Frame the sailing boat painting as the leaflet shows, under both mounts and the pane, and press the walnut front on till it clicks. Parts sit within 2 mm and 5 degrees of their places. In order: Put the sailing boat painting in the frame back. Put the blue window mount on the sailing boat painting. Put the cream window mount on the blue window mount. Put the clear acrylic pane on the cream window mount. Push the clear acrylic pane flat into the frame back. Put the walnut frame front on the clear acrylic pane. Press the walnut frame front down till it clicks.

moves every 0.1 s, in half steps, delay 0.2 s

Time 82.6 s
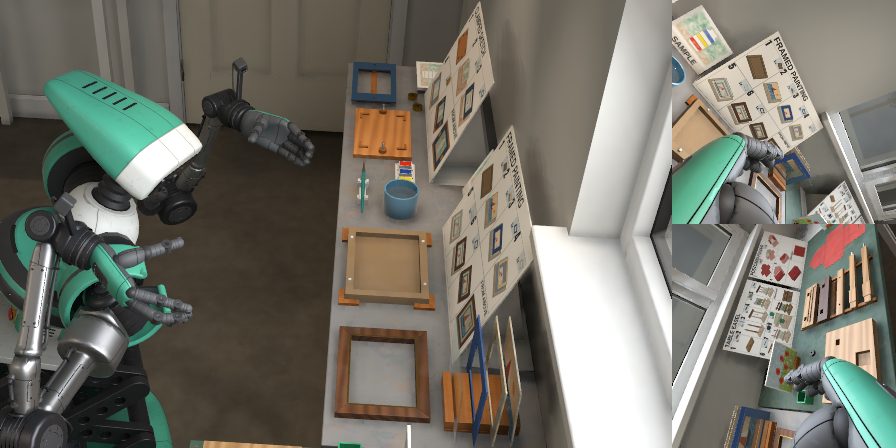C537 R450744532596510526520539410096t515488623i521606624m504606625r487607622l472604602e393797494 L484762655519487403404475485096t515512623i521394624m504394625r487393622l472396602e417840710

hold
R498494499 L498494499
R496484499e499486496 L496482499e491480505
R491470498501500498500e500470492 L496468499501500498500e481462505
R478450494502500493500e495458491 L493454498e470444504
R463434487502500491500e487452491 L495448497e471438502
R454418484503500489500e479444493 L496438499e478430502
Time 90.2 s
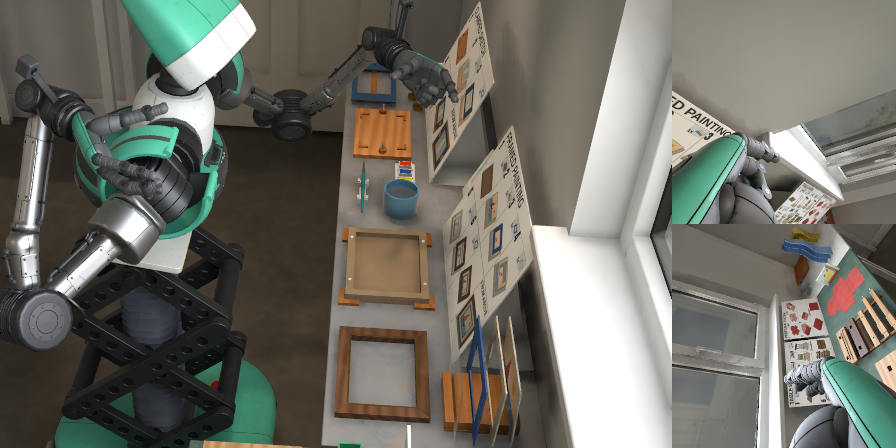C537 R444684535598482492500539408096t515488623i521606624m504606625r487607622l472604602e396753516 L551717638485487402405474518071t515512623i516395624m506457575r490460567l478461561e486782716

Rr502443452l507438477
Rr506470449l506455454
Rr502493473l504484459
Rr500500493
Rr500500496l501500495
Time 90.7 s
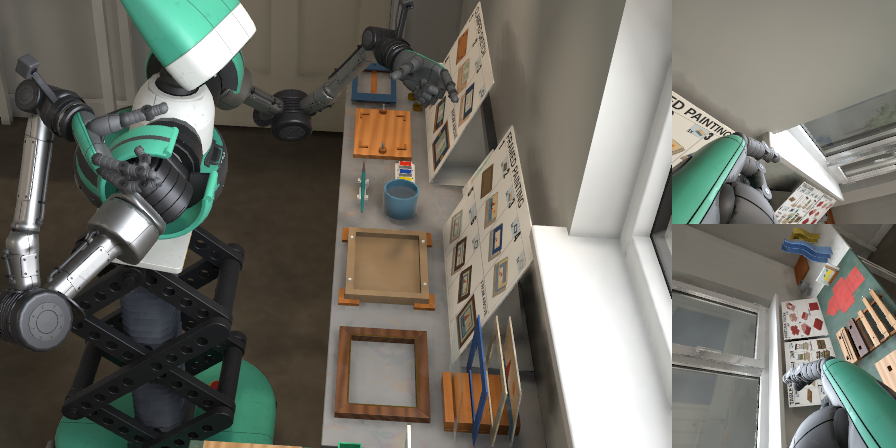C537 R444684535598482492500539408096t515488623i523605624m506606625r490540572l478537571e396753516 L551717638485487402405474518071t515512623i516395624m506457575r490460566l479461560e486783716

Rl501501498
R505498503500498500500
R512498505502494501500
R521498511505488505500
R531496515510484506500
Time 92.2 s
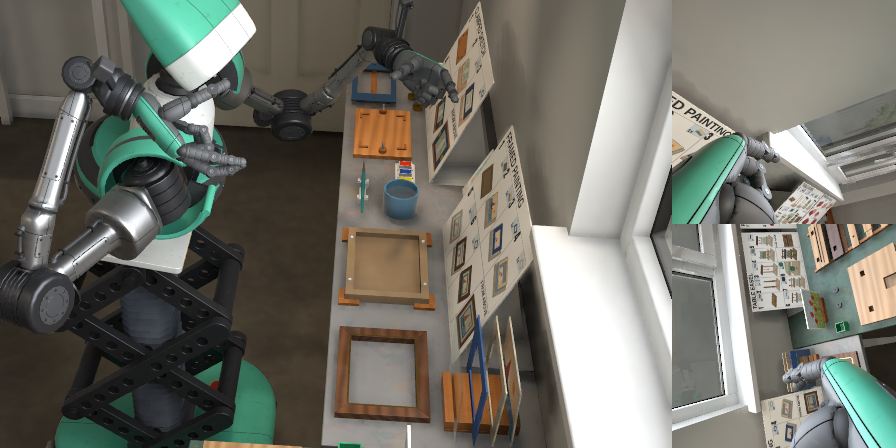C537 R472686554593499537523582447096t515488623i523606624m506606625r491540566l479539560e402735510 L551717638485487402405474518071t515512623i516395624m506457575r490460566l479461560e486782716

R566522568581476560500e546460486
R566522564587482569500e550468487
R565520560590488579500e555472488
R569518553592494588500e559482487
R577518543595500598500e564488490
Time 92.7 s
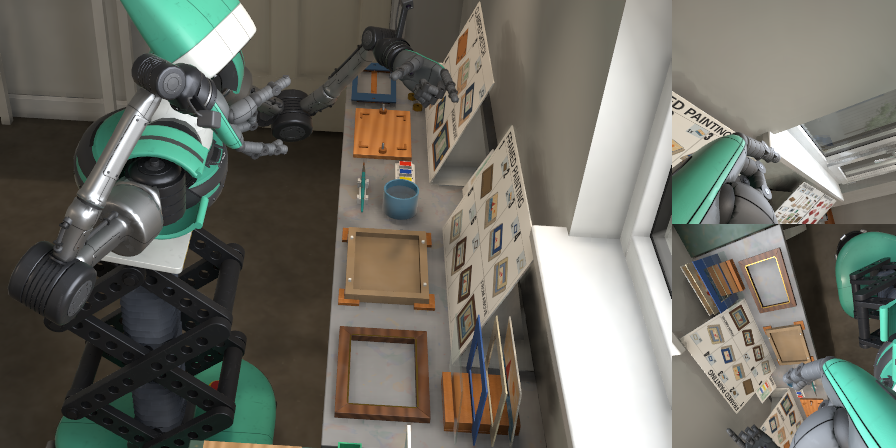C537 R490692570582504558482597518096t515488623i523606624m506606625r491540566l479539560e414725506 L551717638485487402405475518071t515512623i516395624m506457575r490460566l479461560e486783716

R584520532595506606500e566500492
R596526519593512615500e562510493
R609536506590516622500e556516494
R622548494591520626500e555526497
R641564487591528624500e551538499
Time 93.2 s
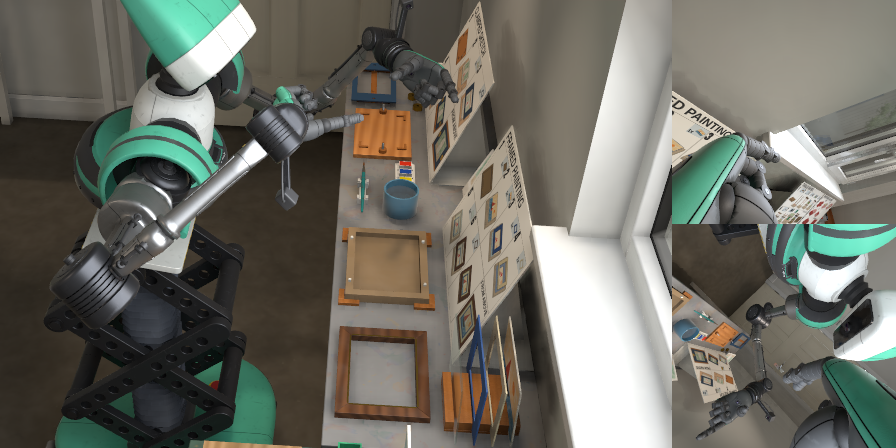C537 R512698577574520565433508574096t515488623i523606624m506606625r491540566l479539560e430726503 L551717638485487402405474518071t515512623i516395624m506457575r490460566l479461560e486782716

R652576481586538613500
R647578480573548593500
R627574481552552569500
R605566482535554551500e517536504
R586562481522554540500e516536504
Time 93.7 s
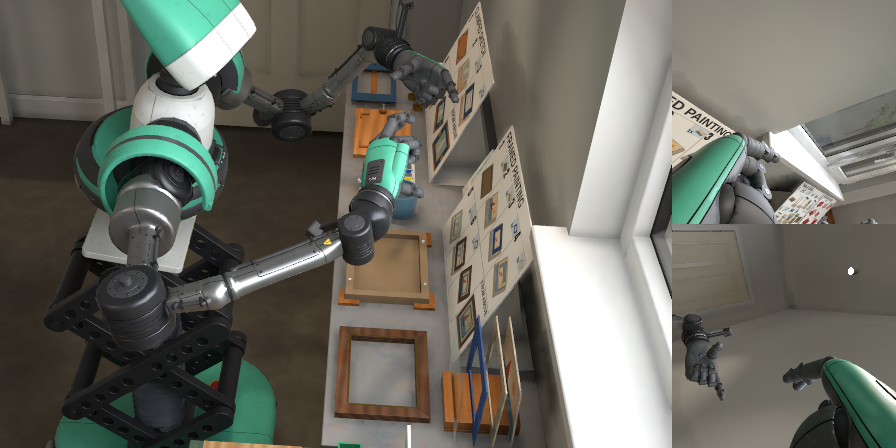C537 R547716571568533566494413550096t515488623i523606624m506606625r491540566l479539560e441736502 L551717638485487402405474518071t515512623i516395624m506457575r490460566l479461560e486782716

R571564480513550536500
R558560477506546533500
R546564478502544532500
R534566479500542533500
R521568478498538533500e508530506
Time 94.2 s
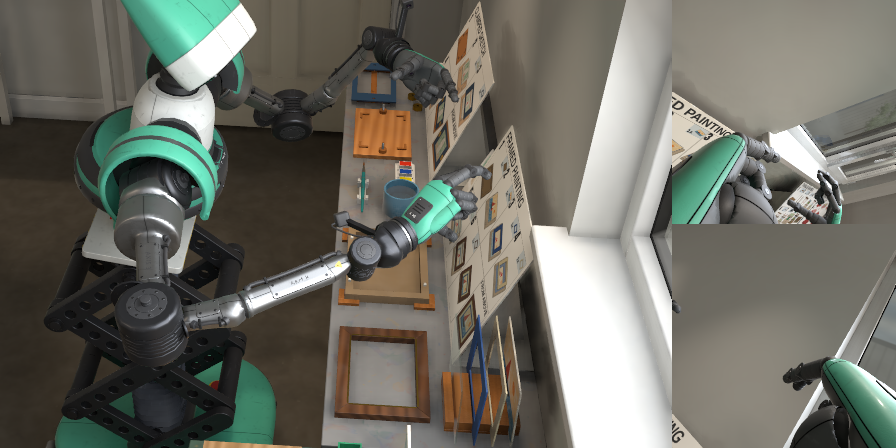C537 R566734563577548542541413526096t515488623i523606624m506606625r491540566l479539560e445744503 L551717638485487402405474518071t515512623i516395624m506457575r490460566l479461560e486783716

R511568479498532533500e506530507
R501568481496528532500e506526507
R496566483495524530500e503524505
R490560486495522528500
R486554487495520528500
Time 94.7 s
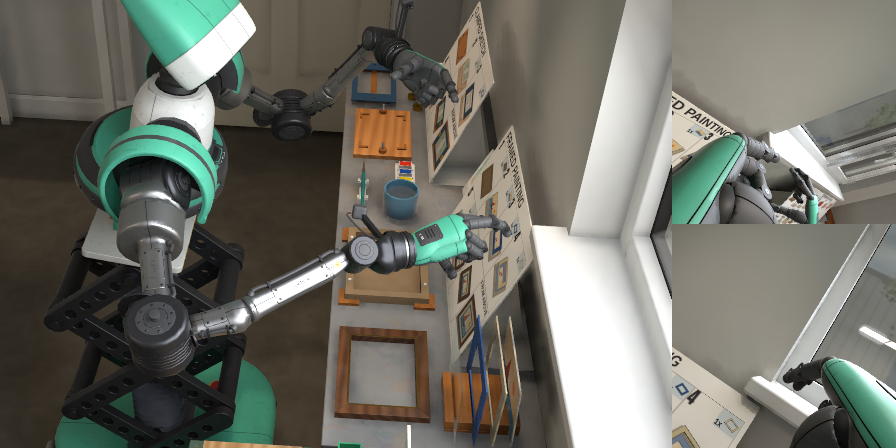C537 R569754557568570520570429509096t515488623i523606624m506606625r491540566l479539560e447751504 L551717638485487402405474518071t515512623i516395624m506457575r490460566l479461560e486782716

R485548489494516526500e505514505
R485542489495512522500e503516505
R486536493496510517500e501514504
R486528495495508514500e500510502
R489520497497506511500e500510502
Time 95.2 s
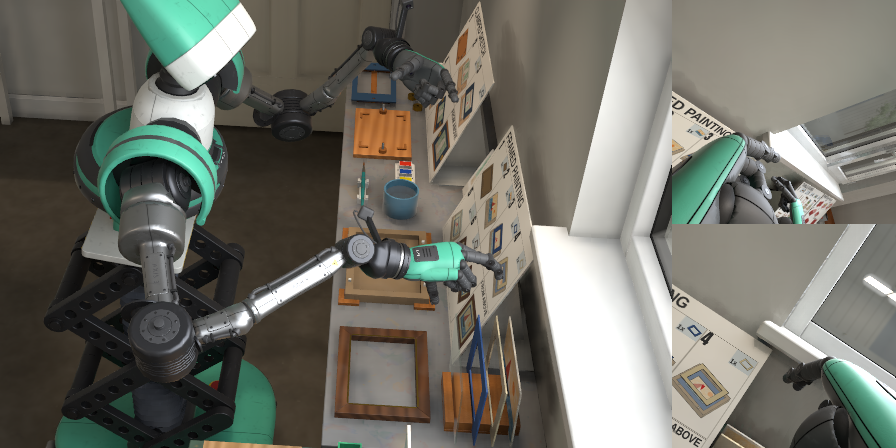C537 R565767554553584510585447499096t515488623i523606624m506606625r491540566l479539560e447754505 L551717638485487402405475518071t515512623i516395624m506457575r490460566l479461560e486782716

R493512496498504509500
hold
hold
hold
hold
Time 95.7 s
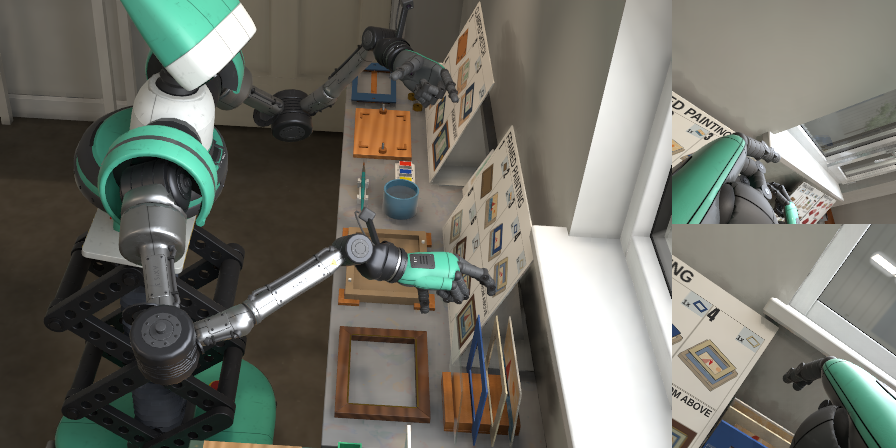C537 R563771553547588507588453497096t515488623i523606624m506606625r491540566l479539560e448755506 L551717638485487402405475518071t515512623i516395624m506457575r490460566l479461560e486782716

R502500500t500503501i500494501m500497500 L498508509506498492500t500497501i499508502
R506502500t500509501i500488501m500491500 L496518517516498482500t500491501i499514501
R512502499499500502500t500512501i500486501m500488500 L492534533529496468500t500489501i500515501
R518504498497500505500t500512500i500488500m500488500 L489546546538496455500t500489500i500511500
R521504495498502507500t500511500i500489500m500488500 L488554552547496449500t500488500i500511500
R522504497498502507500t500513500i501489500m500488500 L486556553552498446500t500487500i500512500
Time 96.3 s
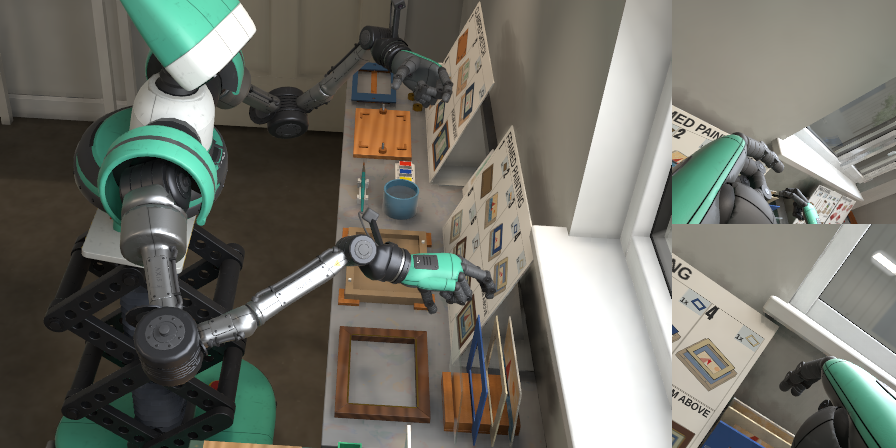C537 R565772552546589506589455497076t515500624i523590626m506594625r491540566l479539560e450757507 L550724644486507401401493513051t515500624i515412625m506457575r490460566l479461560e481783722

R522504497498502507500t500514500i501489500m500488500 L486556553555502447500t500487500i500510500
R521504495495500505500t500512500i500488500m500488500 L486556551557504447500t500489500i500505500
R521504495495500505500t500510500i500488500m500488500 L485556549557508449500t500495500i500507499m500500499r500500499
R521504495497502505500t500509500i500487500m500488500 L485556547558510451500t501480497i502523495m500500497r500500497l500499498
R522504497498502507500t500509500i500494500m500488500 L485556549558512452500t500499500i500499500m501500500r501500500l500499500
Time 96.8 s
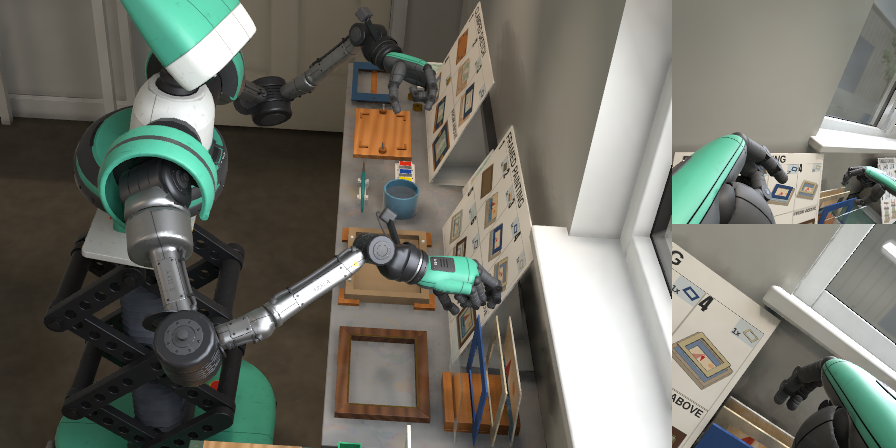C537 R570773550540592503592460497038t515519624i524571626m506574625r491540566l479539560e457761510 L547740658500554416408533521027t515483624i515425625m506457574r490460566l479461560e471782732

R524504496498500507500t500510500i500495500m500495500 L487556547558516452500m500500501r500500501
R524504496497500505500t500504500m500495500 L486558545559520454500i499488502l500500501
R521504495497502505500t500504500 L486558545559522456500t500503500
R521502495497502505500t500506498i499496498m500495498l500500499 L484558545560524458500
R521504495498502507500t500502500i500500499m500499500l500499500 L484558545560526458500
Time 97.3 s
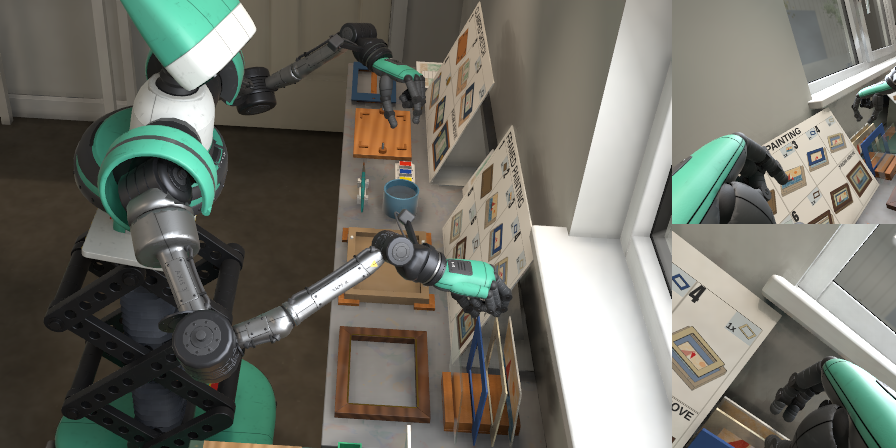C537 R576775549535594502594465497018t515530625i524562626m506562626r491540566l479539560e463763514 L545756671520584449433550555026t515482624i515425625m506457574r490460566l478460560e461780739

R523504494496502507500i500501500 L484560543558530461500
R523504494496500507500 L486560545558534461500
R528508495497500511500 L486560545556536461500
R533514492498502515500l500501500 L486560545555538464500
R539518490497502521500 L486558543553538466500
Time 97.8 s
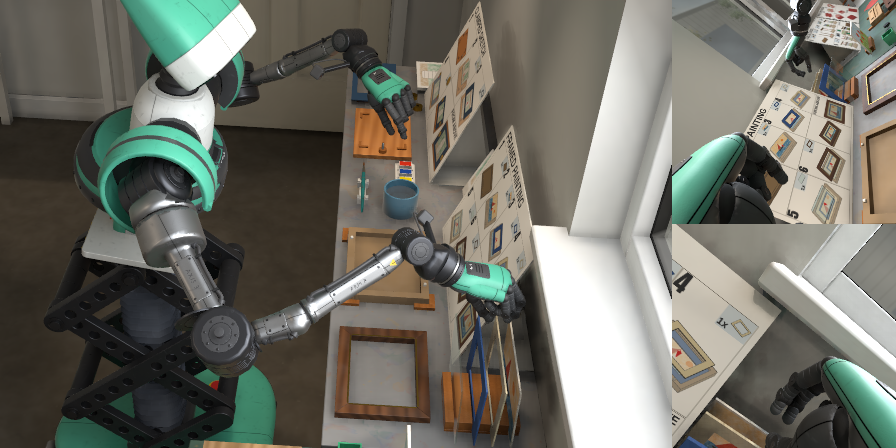C537 R582777547527596500596473497015t515532625i524562625m506561626r491540566l479538560e471764518 L543771684545588483470533590026t515482624i515425625m506457574r490460566l478461560e451779743

R542522487498500525500 L487552540548538469500
R535518491498500523500 L489540532537530476500
R525512494498500517500 L493528522525520485500
R512506497 L497514511515510492500
hold
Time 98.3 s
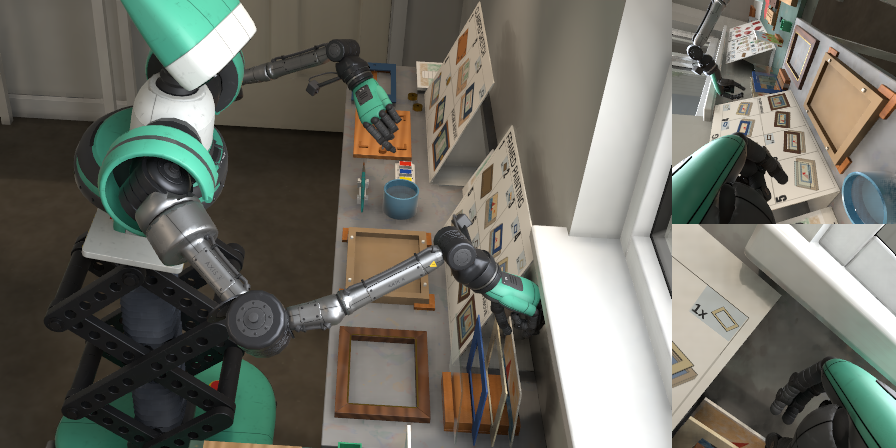C537 R589782545508600500600492497015t515531625i524562625m506561626r491540566l479539560e483761526 L541782693564577497502502600026t515482624i515425625m506457574r490460566l478461560e443779744

hold
hold
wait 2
R499506496500502502500
R498514490501502504500
R499524486502502508500
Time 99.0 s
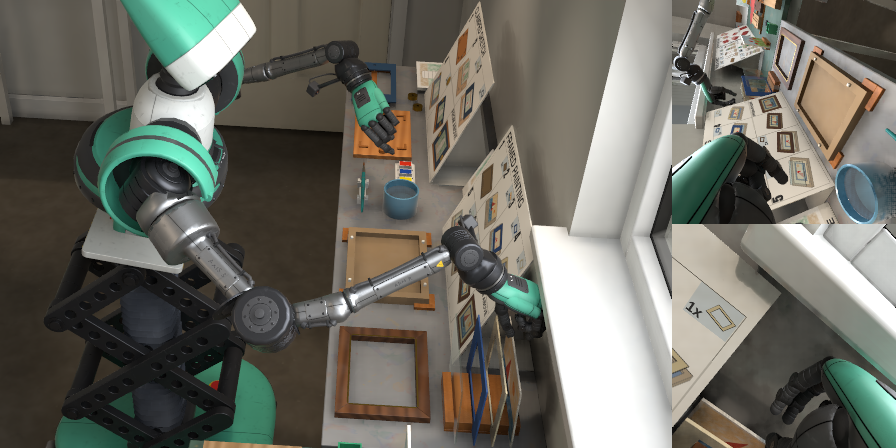C537 R590782544508600500600492497015t515531625i524562625m506561626r491540566l479539560e484761527 L541783694565576498503500600026t515482624i515425625m506457574r490460566l478461560e443779745

R498530484502504508500
R499532486502504508500
R498532490500502506500
R499528496499500504500
R500524500
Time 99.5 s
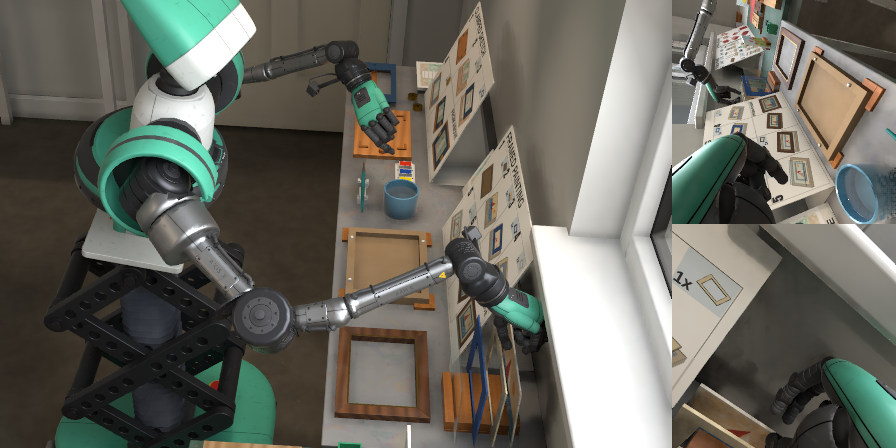C537 R589788541502600501600498494015t515531625i524562625m506561626r491540566l479539560e484762527 L541783694565576498503500600026t515482624i515425625m506457574r490460566l478461560e443779745

R500512500500500502500
hold
R500498500
Rt500503500i500498500m500497500
Rt500506500i500495500m500495500
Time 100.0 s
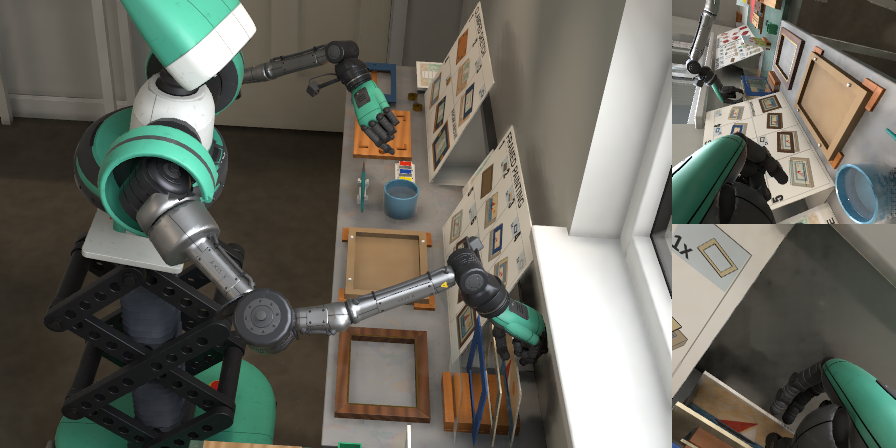C537 R589793541500600501600500494015t515531625i524562625m506561626r491540566l479539560e484763528 L541783694565576498503500600026t515482624i515425625m506457574r490460566l478461560e443779745

Rm500494500
Rt500505500i500495500m500494500
Rt500505500i500495500m500494500
Rt500505500i500495500
Rt500502499i500496500m500498499
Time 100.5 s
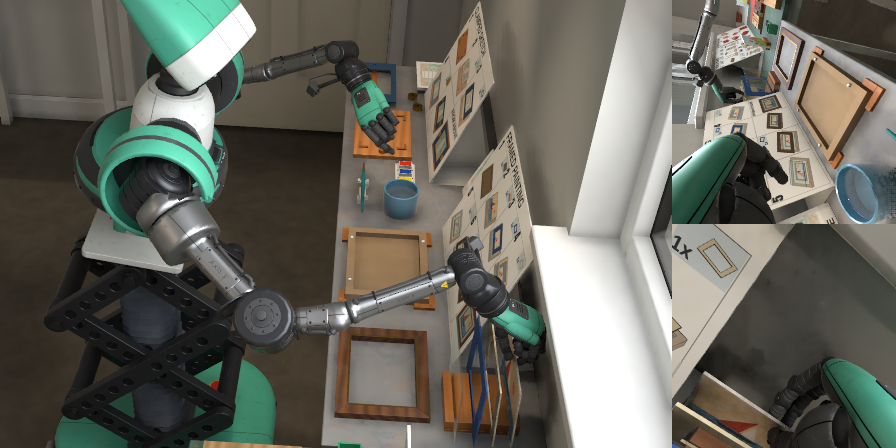C537 R589793541500600501600500494002t515538625i524556625m506554626r491540566l479539560e484763528 L541783694565576498503500600026t515482624i515425625m506457574r490460566l478461560e443779745

Rt501509497i499498499m500496497r499500499l500500499
Rt501515494i498495497m500493495r500500497l500500497
Rt502519492i498494496m499491495r500500497
Rt502518493i498493497r500500497l501500497
Rr500500497
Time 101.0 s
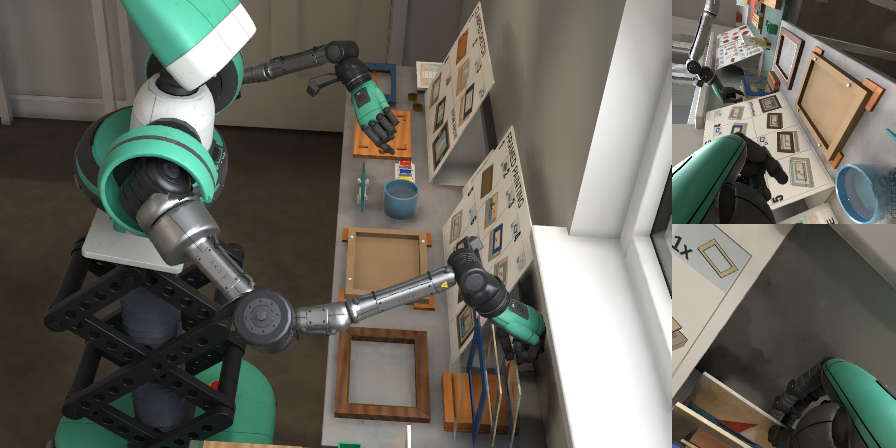C537 R589793541500600501600500494000t515540624i523553625m506553625r490540564l479539558e484763528 L541783694565576498503500600026t515482624i515425625m506457574r490460566l478461560e443779745

Rr500500497l501501498
Rr500500497l500500498
hold
Rr500501497l500500498
hold
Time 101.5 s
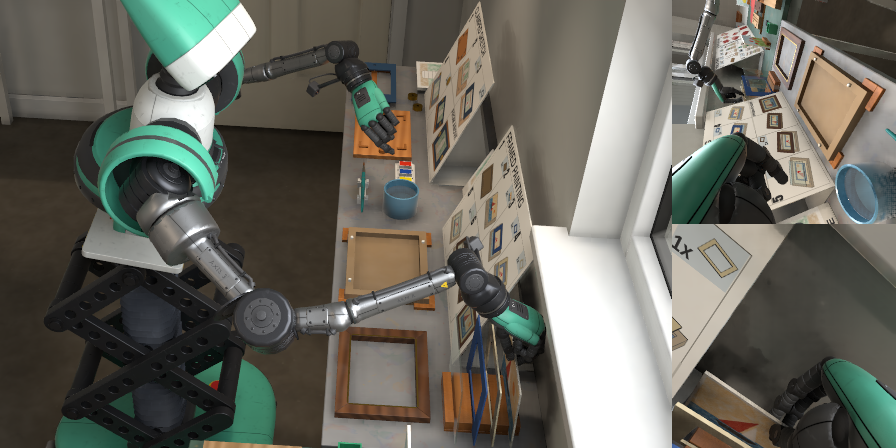C537 R589793541500600501600500494000t515540624i523553625m505553625r490540559l479540554e484763528 L541783694565576498503500600026t515482624i515425625m506457574r490460566l478461560e443779745

hold
Rr499501499l500501498
hold
hold
Rr500502499l500501499
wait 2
Re498486490
Re497472480 Le501506496
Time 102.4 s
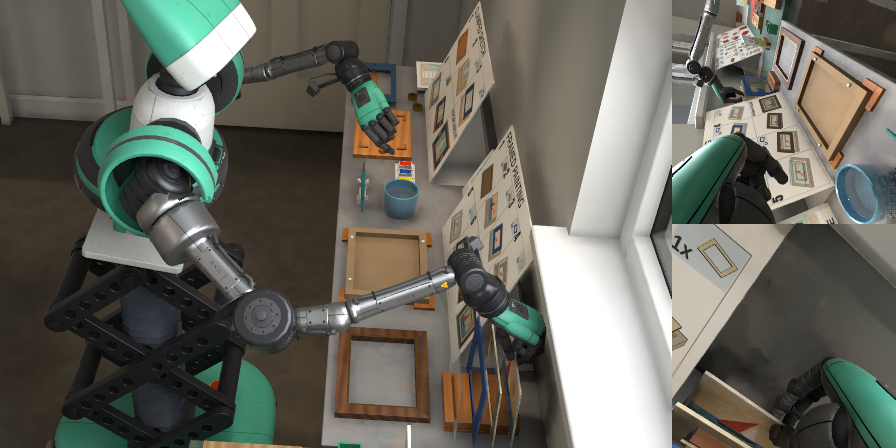C537 R589793541500600501600500494000t515540624i523553625m505553625r490543556l478542550e484763528 L541783694565576498503500600026t515482624i515425625m506457574r490460566l478461560e443779745

Re496462476
R498500499e497460478
Re497458480
Re500458482
R498502500t501516494e500460485
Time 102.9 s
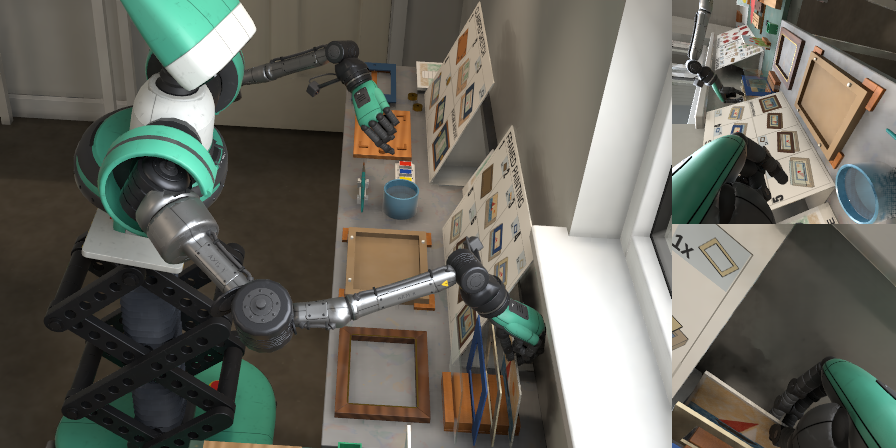C537 R589793541500600501600500494000t515540624i523553625m505553625r490543556l478542550e483754523 L541783694565576498503500600026t515482624i515425625m506457574r490460566l478461560e443779744

Re501460489
Re500460492
R499502496500500502500e502460493
R499500496e501464496
R500494498e501474498
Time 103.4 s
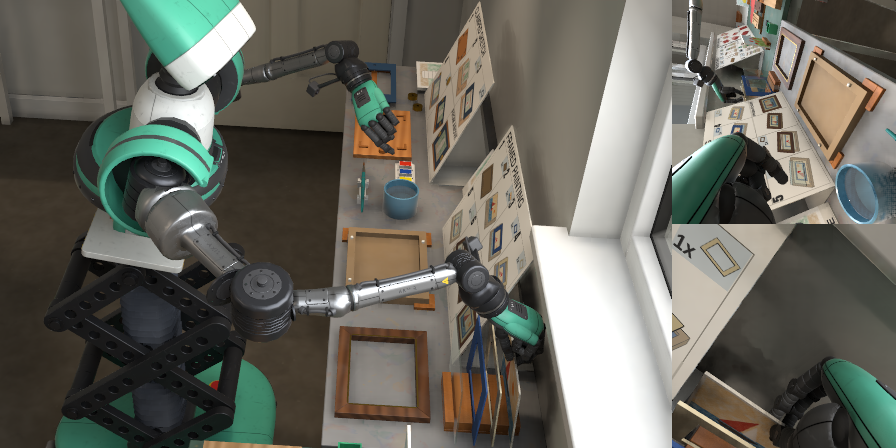C537 R589793541500600501600500494000t514540624i523553625m505553625r490543556l478542550e483744520 L541783694565576498503500600026t515482624i515425625m506457574r490460566l478461560e443779744

R500484498500500500500
R496472499500500494500
R492462500501500487500
R484464500501500479500
R475470500501500471500
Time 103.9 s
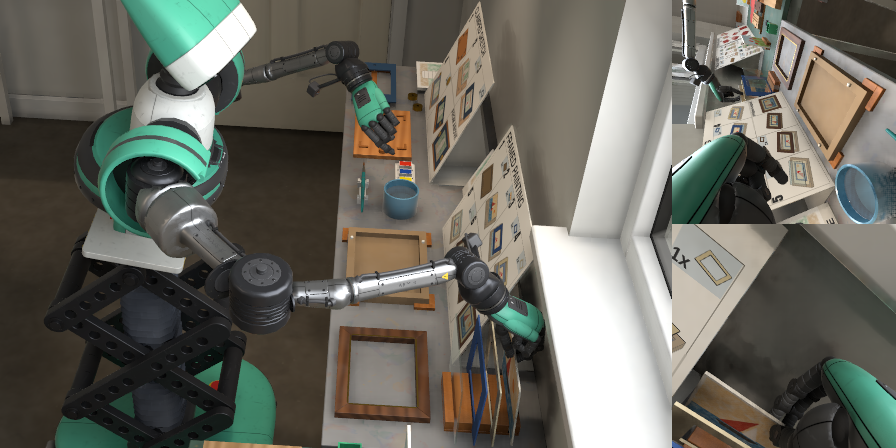C537 R588788541504600501600496494000t514540624i523553625m505553625r490543556l478542550e481740518 L541783694565576498503500600026t515482624i515425625m506457574r490460566l478461560e443779744

R469478500501500463500
R467478500500498461500
R465464499501498463500
R462446497502498467500
R462420495501500471500
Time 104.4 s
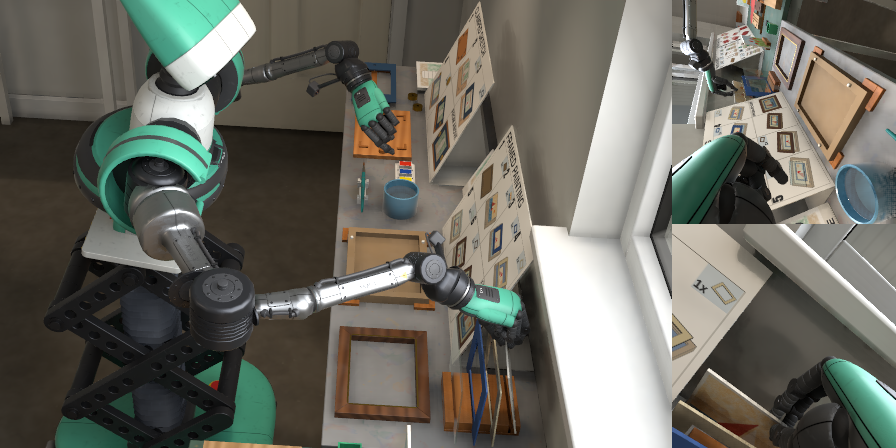C537 R582780540534594499594466494000t514540624i523554625m505553625r490543556l478542550e465740509 L541783694565576498503500600026t515482624i515425625m506457574r490460566l478461560e443779744

R462406495500500475500
R453406495501500481500
R441422496501500489500
R421450497
R403476500500500502500
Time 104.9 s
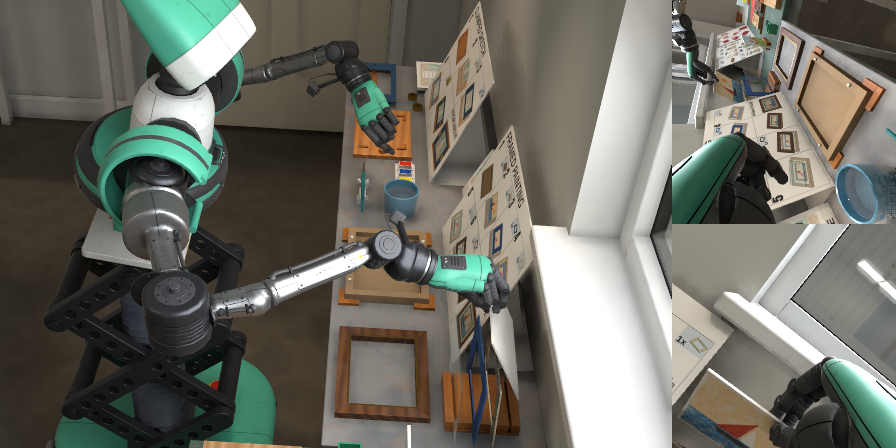C537 R571759540552585498585448494000t514540624i523554625m505553625r490543556l478542550e450737503 L541783694565576498503500600026t515482624i515425625m506457574r490460566l478461560e443779744

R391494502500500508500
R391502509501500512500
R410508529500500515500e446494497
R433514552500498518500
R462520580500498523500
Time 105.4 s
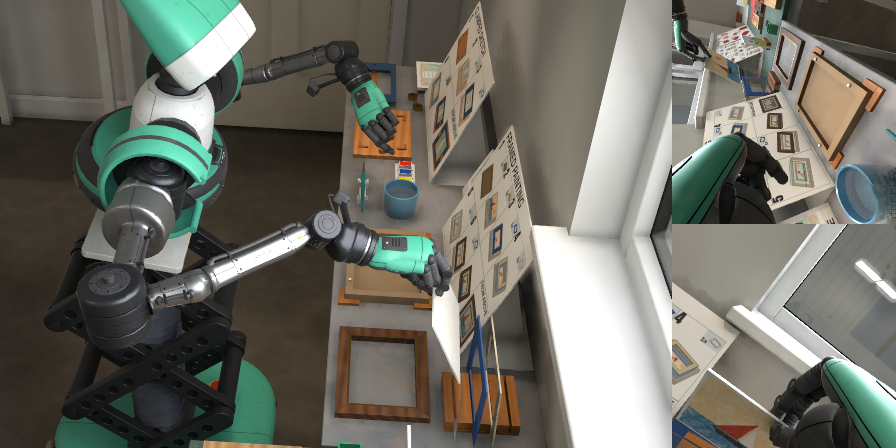C537 R546756543548588498588452494000t514540624i523554625m505553625r490543556l478542550e429732502 L541783694565576498503500600026t515482624i515425625m506457574r490460566l478461560e443779744

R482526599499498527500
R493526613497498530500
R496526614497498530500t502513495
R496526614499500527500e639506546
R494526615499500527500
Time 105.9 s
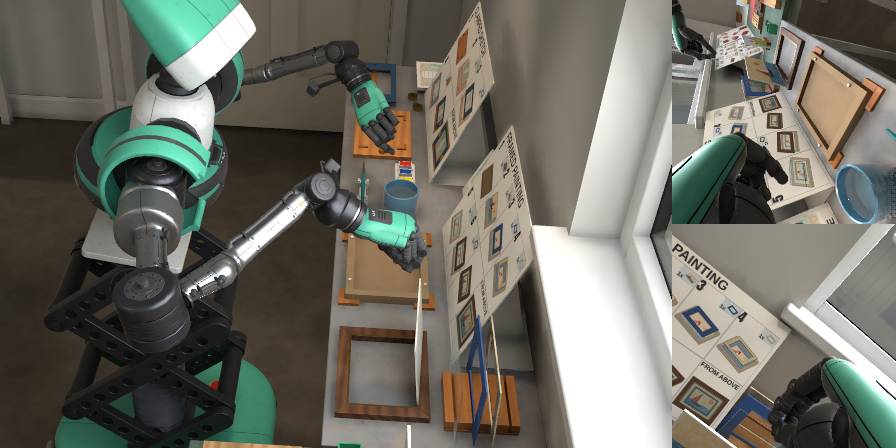C537 R542762568527596499596473495000t515545623i523552624m505550624r490543556l478542550e452735504 L541783694565576498503500600026t515482624i515425625m506457574r490460566l478461560e443779744

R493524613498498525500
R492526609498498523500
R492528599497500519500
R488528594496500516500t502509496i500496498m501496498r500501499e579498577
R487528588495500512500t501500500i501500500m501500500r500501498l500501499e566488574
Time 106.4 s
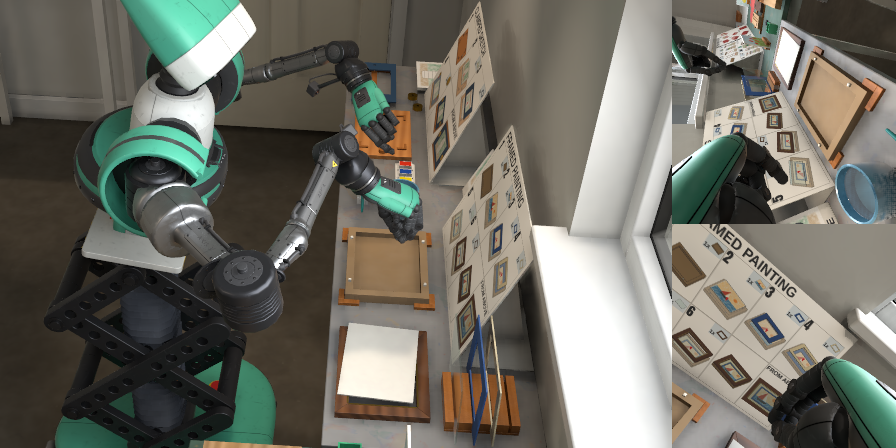C537 R541769597506600499600494496000t515545623i523552625m505550624r490543556l478542550e483737520 L541783694565576498503500600026t515482624i515425625m506457574r490460566l478461560e443779744

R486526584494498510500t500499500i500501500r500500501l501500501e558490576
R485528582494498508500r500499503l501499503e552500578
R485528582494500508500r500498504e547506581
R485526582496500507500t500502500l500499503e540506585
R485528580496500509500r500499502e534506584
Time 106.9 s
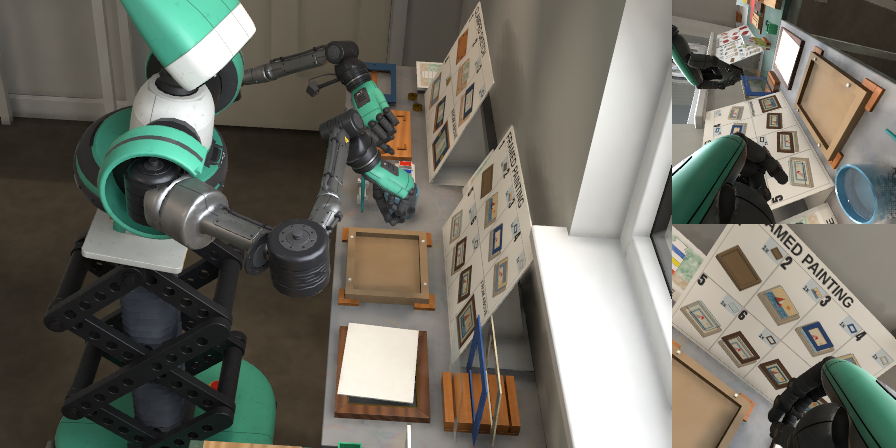C537 R538777619496600494600503496000t515543623i523553625m506551625r490542558l479541553e499736539 L541783694565576498503500600026t515482624i515425625m506457574r490460566l478461560e443779744

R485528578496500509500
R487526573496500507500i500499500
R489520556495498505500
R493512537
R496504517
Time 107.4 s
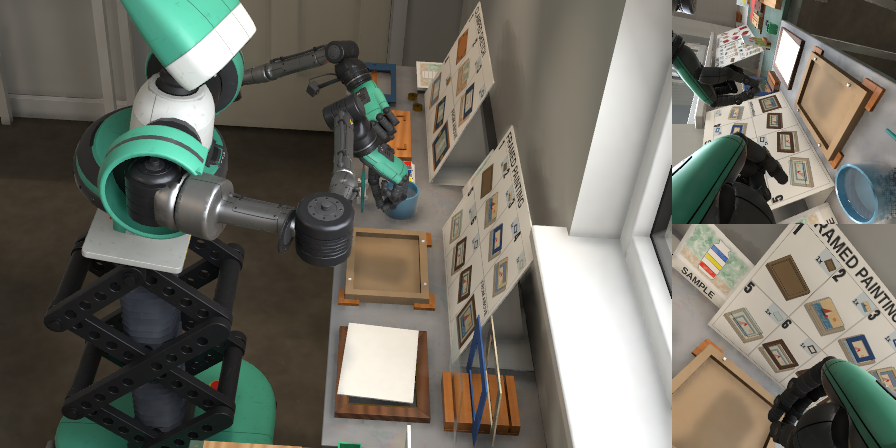C537 R536783638488599490599511496000t515543624i523554625m506551625r490541560l478541554e506738559 L541783694565576498503500600026t515482624i515425625m506457574r490460566l478461560e443779744

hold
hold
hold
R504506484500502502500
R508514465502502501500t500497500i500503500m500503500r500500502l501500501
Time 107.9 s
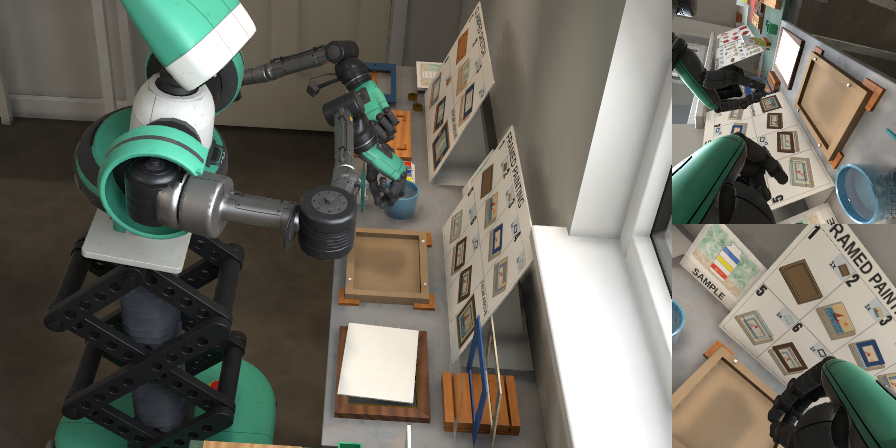C537 R535784640488599490599511497000t515543624i523554625m506551625r490541560l478541554e507738561 L541783694565576498503500600026t515482624i515425625m506457574r490460566l478461560e443779744

R515524435502502501500t500488501i501510501m500512501r500500503l500500502
R518534409504504501500t500482501i501514501m500517501r500500504l500498505e475512409
R523540393504504501500i500512500r500500502l500498503e464512396
R526542388504504501500m500507500r500500502l501499503e453514396
R526542388504504501500e444514401
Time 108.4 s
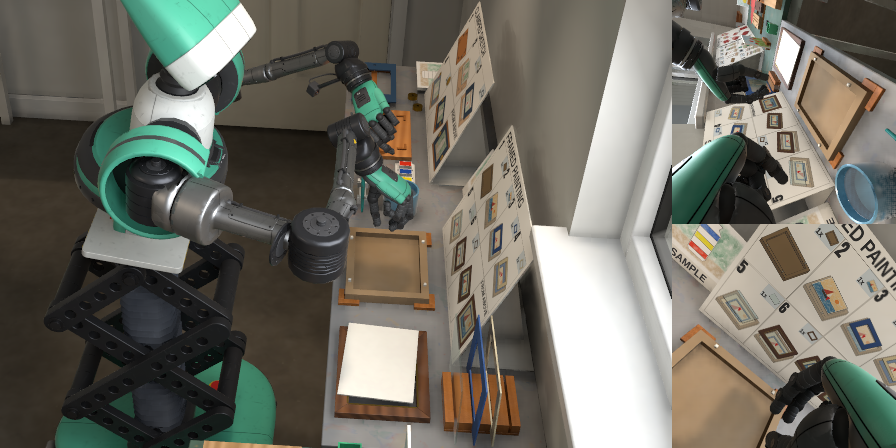C537 R538791622487599493599512494024t515527625i524567626m506567626r490541564l478539558e501741544 L541783694565576498503500600026t515482624i515425625m506457574r490460566l478461560e443780744

R525544386504506501500e440514408
R525544386504506501500r500499501e435512415
R525544386504504501500e431508422
R525542386506504499500e429504431
R525544386506506499500e432502441
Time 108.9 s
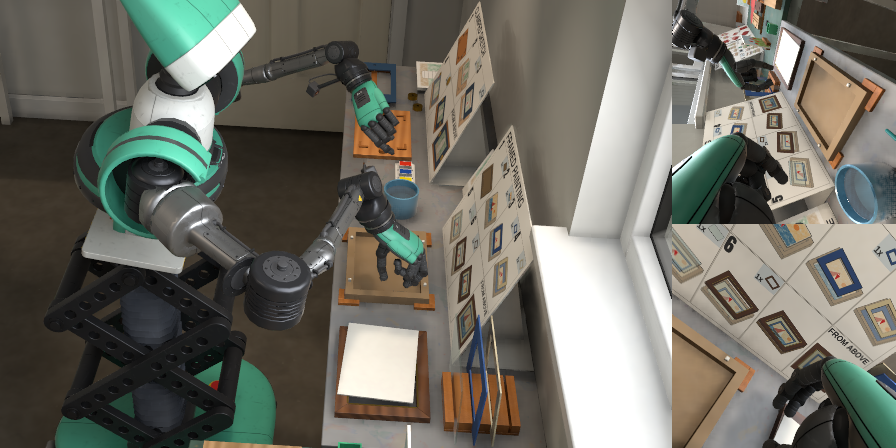C537 R543802593487599497599513491029t515525625i524569625m506569625r490540566l479539560e484744522 L541783694565576498503500600026t515482624i515425625m506457574r490460566l478461560e443779744

R524544391504506501500
R525538401504504501500
R518530423
R512520448502502500500
R506508474
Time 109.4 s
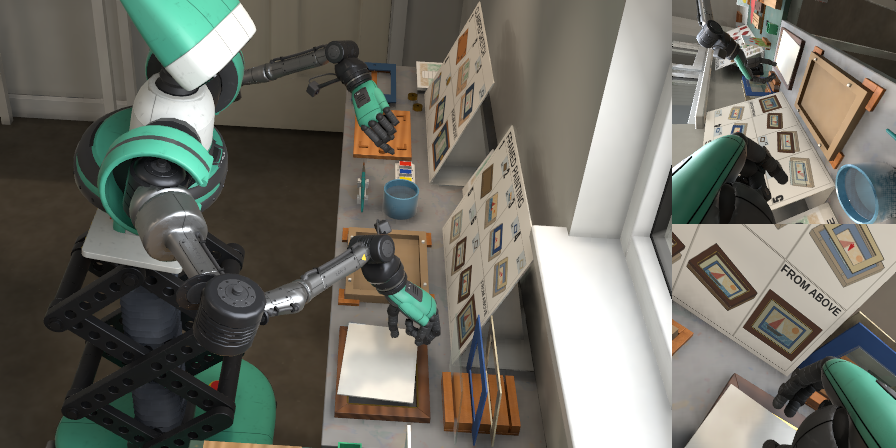C537 R547812567487599502598513488029t515525625i524569625m506569625r490540566l479539560e469745511 L541783694565576498503500600026t515482624i515425625m506457574r490460566l478461560e443779744

R502502491
hold
hold
hold
R502506500
R503514497500502502500
